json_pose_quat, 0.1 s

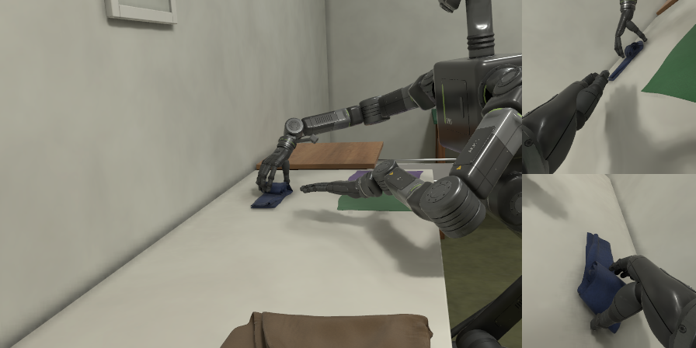R 542 -389 805, 10 11 -99, 67 73 15, 96, tips 15 -10 124, 21 103 125, 4 104 125, -13 104 122, -28 101 104. L 420 -65 796, 41 -26 -87, -61 64 -48, 30, tips 55 -104 74, 26 -144 97, 4 -153 102, -18 -145 97, -40 -123 85. Base. Camera 670 1323 1227, -4 -98 -21, -100 6 -7
{"right": {"position": [0.542, -0.389, 0.805], "rotation": [0.028, 0.363, 0.929, 0.068], "gripper": 0.096, "thumb": [0.015, -0.010, 0.124], "index": [0.021, 0.103, 0.125], "middle": [0.004, 0.104, 0.125], "ring": [-0.013, 0.104, 0.122], "little": [-0.028, 0.101, 0.104]}, "left": {"position": [0.420, -0.065, 0.796], "rotation": [0.142, -0.373, 0.893, -0.207], "gripper": 0.030, "thumb": [0.055, -0.104, 0.074], "index": [0.026, -0.144, 0.097], "middle": [0.004, -0.153, 0.102], "ring": [-0.018, -0.145, 0.097], "little": [-0.040, -0.123, 0.085]}, "base": [0.000, 0.000, 0.000]}

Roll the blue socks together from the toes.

{"right": {"gripper": 0.087, "thumb": [0.015, -0.002, 0.125], "index": [0.021, 0.095, 0.126], "middle": [0.004, 0.097, 0.126], "ring": [-0.013, 0.100, 0.122], "little": [-0.028, 0.096, 0.106]}, "left": {"index": [0.026, -0.144, 0.096], "middle": [0.004, -0.154, 0.102], "little": [-0.039, -0.123, 0.085]}}
